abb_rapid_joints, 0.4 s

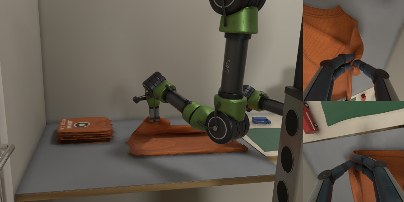R joints -41 9 88 -42 -48 -129, 559 92 845, 37 6 -93, -92 -9 -38, 0, tips 0 -6 142, 12 6 144, -12 7 144. L joints 39 -6 114 37 -58 144, 491 438 903, 38 -3 -93, 92 13 37, 0, tips 0 7 142, 12 -6 144, -12 -7 144. Torso joints 648. Base. Camera -813 463 1307, 97 -1 -24, -1 -100 2
T_ROB_R: MoveAbsJ [-41.4,8.8,87.8,-42.4,-47.8,-128.9], vmax, fine, tool0;
T_ROB_R: g_MoveTo 0.0;
T_ROB_R: Set_thumb [0.0,-6.2,141.7];
T_ROB_R: Set_index [11.5,6.3,144.0];
T_ROB_R: Set_middle [-11.5,7.2,144.4];
T_ROB_L: MoveAbsJ [39.4,-5.7,114.0,37.3,-57.7,144.4], vmax, fine, tool0;
T_ROB_L: g_MoveTo 0.0;
T_ROB_L: Set_thumb [0.0,6.7,142.2];
T_ROB_L: Set_index [11.5,-6.4,144.0];
T_ROB_L: Set_middle [-11.5,-6.8,144.0];
Set_torso [647.7];
Set_base [0.0,0.0,0.0];

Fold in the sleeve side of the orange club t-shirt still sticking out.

T_ROB_R: MoveAbsJ [-43.8,4.7,89.3,-53.1,-44.1,-119.0], vmax, fine, tool0;
T_ROB_R: Set_thumb [0.0,9.6,133.5];
T_ROB_R: Set_index [11.5,-5.7,138.8];
T_ROB_R: Set_middle [-11.5,-6.4,138.1];
T_ROB_L: MoveAbsJ [46.2,-13.4,115.1,51.7,-53.3,131.8], vmax, fine, tool0;
T_ROB_L: Set_thumb [0.0,-9.4,133.1];
T_ROB_L: Set_index [11.5,6.0,138.0];
T_ROB_L: Set_middle [-11.5,5.6,138.0];
Set_base [-0.1,0.0,0.0];
